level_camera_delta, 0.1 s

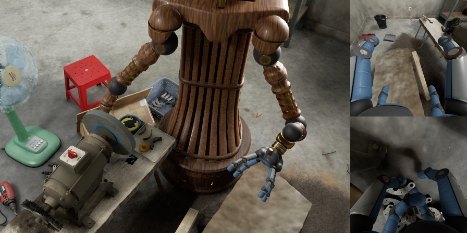R -430 2000 1303, 7 99 -7, -86 3 -51, 25, tips 0 -22 179, 48 0 179, 0 22 178, 26 0 113. L 343 1276 806, -65 50 -58, -71 -66 23, 195, tips 0 110 179, 110 0 179, 0 -110 179, -110 0 179. Base. Camera 2021, 2 74 68, 100 -3 0

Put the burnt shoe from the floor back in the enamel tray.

R498501500500506501500t500500499i500500500m500500500r500500501 L500500500500500500500t500500500 B500500500
